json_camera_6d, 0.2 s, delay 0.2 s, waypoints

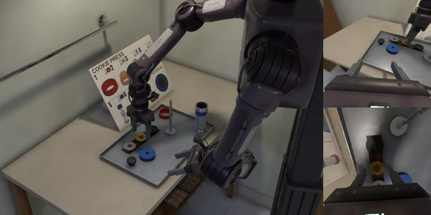R -85 104 1651, 0 82 58, 78 36 -51, 64. L 49 208 1455, -82 27 51, 30 -55 78, 84. Base. Camera 1082, 0 -82 -58
{"right": {"position": [-0.085, 0.104, 1.651], "rotation": [0.620, -0.454, 0.640, 0.785, 0.356, -0.507], "gripper": 0.064}, "left": {"position": [0.049, 0.208, 1.455], "rotation": [-0.495, -0.785, -0.372, 0.296, -0.555, 0.777], "gripper": 0.084}, "base": [0.000, 0.000, 0.000]}

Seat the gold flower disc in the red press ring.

{"right": {"position": [-0.086, 0.119, 1.660], "rotation": [0.624, -0.456, 0.635, 0.782, 0.359, -0.510], "gripper": 0.064}, "left": {"position": [0.050, 0.208, 1.455], "rotation": [-0.489, -0.789, -0.371, 0.303, -0.553, 0.776], "gripper": 0.084}, "base": [-0.001, 0.000, 0.000]}
